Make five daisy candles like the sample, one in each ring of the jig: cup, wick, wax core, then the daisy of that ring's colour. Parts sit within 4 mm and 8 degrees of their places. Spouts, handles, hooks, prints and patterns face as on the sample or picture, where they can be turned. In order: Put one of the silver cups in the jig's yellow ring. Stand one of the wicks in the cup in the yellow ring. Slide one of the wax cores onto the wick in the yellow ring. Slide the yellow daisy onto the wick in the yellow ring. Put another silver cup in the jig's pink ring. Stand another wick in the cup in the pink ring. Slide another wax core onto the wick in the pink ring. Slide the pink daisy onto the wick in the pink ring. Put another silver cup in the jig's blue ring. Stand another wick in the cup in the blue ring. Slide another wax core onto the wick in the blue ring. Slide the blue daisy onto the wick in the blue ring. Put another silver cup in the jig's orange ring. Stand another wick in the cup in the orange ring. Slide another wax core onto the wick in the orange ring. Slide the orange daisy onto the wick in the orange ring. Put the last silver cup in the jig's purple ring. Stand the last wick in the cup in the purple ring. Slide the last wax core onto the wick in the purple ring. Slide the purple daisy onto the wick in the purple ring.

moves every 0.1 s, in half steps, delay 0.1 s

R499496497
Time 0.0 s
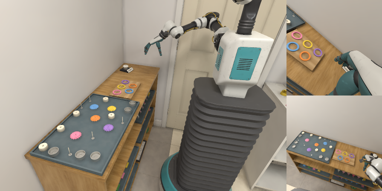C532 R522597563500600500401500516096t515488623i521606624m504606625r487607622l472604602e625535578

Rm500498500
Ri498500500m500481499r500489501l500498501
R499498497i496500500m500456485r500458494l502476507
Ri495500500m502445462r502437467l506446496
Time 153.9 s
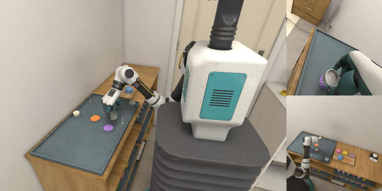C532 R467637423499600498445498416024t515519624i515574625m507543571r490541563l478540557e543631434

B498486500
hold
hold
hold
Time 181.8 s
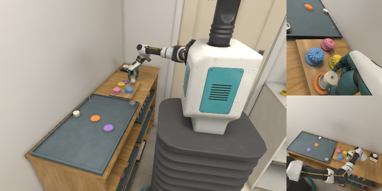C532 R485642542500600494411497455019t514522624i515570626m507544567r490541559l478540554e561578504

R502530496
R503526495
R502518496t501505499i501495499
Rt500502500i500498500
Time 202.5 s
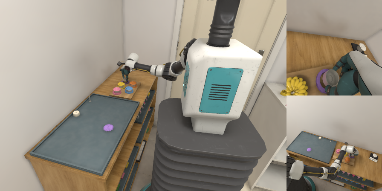C532 R468649558499600501447499585024t515519624i515574626m507544570r491541563l479540557e548602489

R502498496502498501500
hold
hold
hold
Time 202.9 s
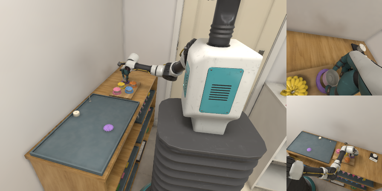C532 R468649558499600502446498584024t515519624i515574626m507544570r491541563l479540557e548602489

hold
hold
R504494497
hold
hold
R502496496
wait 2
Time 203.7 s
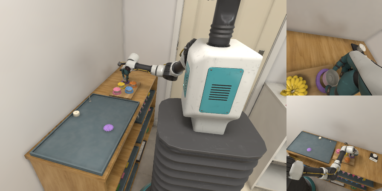C532 R468649558499600502446498584024t515519624i515574626m507544570r491541563l479540557e549602490

R502504496
R502514496
R502518496
R502514496t500502500
Rt500501500i500499500
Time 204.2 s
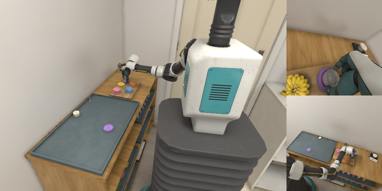C532 R468651558499600502446498584024t515519624i515574626m507544570r491541563l479540557e548603489

Rt500499500i500501500
Rt500497500i500504500
Rt500495500i500505500
R501496498i500505500
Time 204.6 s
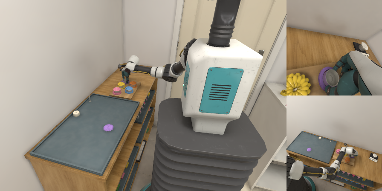C532 R468653558499600502446498584026t515518625i515575626m507544570r491541563l479540557e548603488

Ri500502500m500500502r500500502l500500501
Rm500500503l500500502
hold
Rm500500502r500500502
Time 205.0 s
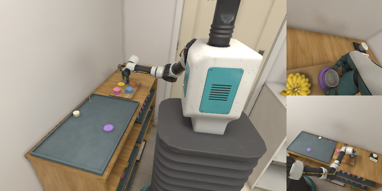C532 R468653558499600502446498584032t515514625i515580626m506543572r491541564l479540558e548603488

Rl500499501
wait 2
R500480496
R496464489t500506500i500494500
R481446470502502501500t500512500i500488500
